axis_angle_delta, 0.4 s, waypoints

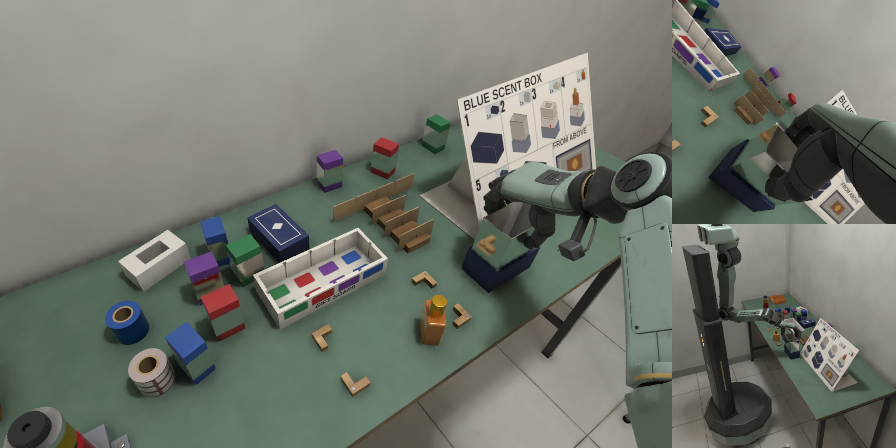R 356 -285 126, 10 -29 -95, 98 -15 15, 59, tips 20 17 149, 27 94 150, 4 95 150, -16 95 145. Base. Camera 204 312 631, 51 -51 -70, -70 -72 2

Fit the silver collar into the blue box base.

position: -0.1 0.0 -2.8; gripper: 4.4; thumb: 0.0 1.1 -0.1; index: 0.0 -0.6 -0.1; middle: 0.0 -0.2 0.0; ring: 0.0 -0.2 0.0
